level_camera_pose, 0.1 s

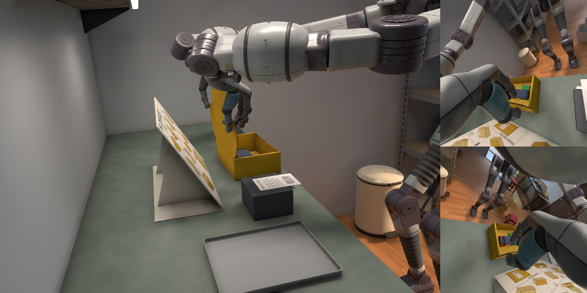R -46 280 1333, -5 98 -19, 92 -3 -40, 33, tips 22 31 153, 30 84 155, 6 85 154. L 23 285 1035, -12 98 14, -63 4 -78, 33, tips 21 -31 153, 30 -84 155, 6 -84 155. Base. Camera 489, -2 32 95, 100 8 0
R488570583495598481592497460033t500500500i500500500m500500500 L506571509488598514437504422033t500500500i500500500m500500500 B500500500

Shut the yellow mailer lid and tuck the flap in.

R489570583491598483584498445025t500504500i500495500m500495500 L506571509485598511451503413023t500495500i500507500m500506500
